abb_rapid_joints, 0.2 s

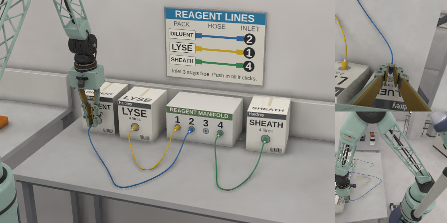R joints -38 38 120 2 18 -7, 566 425 980, 6 6 -100, -69 72 0, 15. Torso joints 219. Base. Camera -119 -1606 1909, 42 82 -39, 89 -46 -2
MoveAbsJ [-38.1,37.7,119.6,1.5,18.0,-7.0], vmax, fine, tool0;
g_MoveTo 15.4;
Set_torso [218.8];
Set_base [0.0,0.0,0.0];

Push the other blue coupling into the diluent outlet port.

MoveAbsJ [-38.3,37.9,118.9,1.4,18.4,-6.7], vmax, fine, tool0;
g_MoveTo 0.0;
